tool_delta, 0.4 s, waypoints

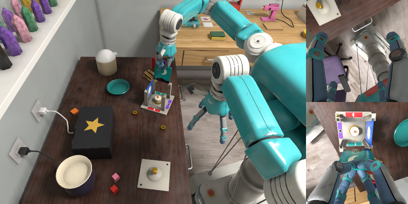R 53 573 750, -9 100 2, -40 -6 91, 2, tips 0 -7 123, 8 0 122, 0 9 123, -9 0 123. L 192 530 405, 0 100 0, -29 0 96, 126, tips 0 73 123, 73 0 123, 0 -73 123, -73 0 123. Camera 775, 1 73 68, 100 -1 0

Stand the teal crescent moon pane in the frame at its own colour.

R500502544507493501498t501516490i485500491m504482489r520500487
